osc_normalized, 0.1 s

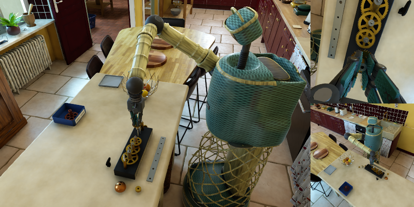R 635 126 195, 1 0 -100, 94 -34 1, 12. Base. Camera 615 1070 1037, -7 -79 -61, -100 9 0

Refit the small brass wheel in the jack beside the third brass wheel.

[-0.002, -0.001, -0.017, 0.000, 0.000, 0.000, 1.00, 0.000, 0.000, 0.000]
